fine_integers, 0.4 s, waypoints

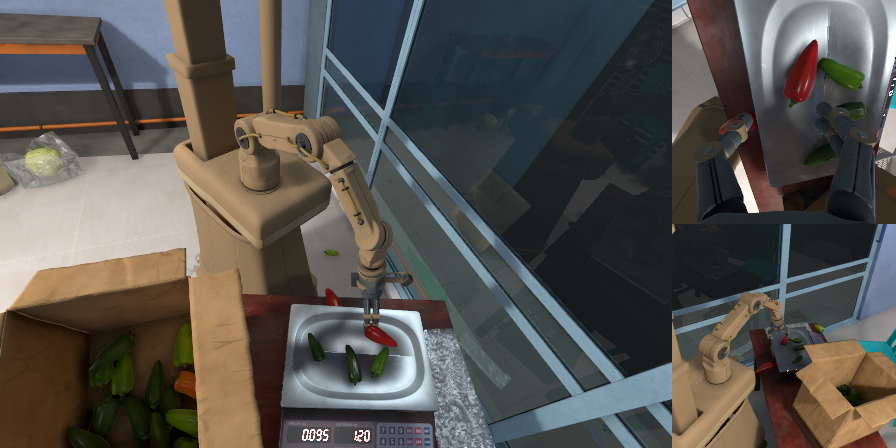R 504 -29 172, 24 -2 -97, 64 -75 17, 64, tips 0 -40 122, 10 39 123, -10 39 123. Camera 606 -394 825, -38 56 -73, 73 67 14
50376,-2929,17208,28244,10746,3355,6446,0,-3987,12246,967,3883,12342,-967,3915,12319

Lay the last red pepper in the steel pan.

47751,-2462,16579,25328,16131,2664,6498,0,-4027,12245,967,3934,12340,-967,3913,12313
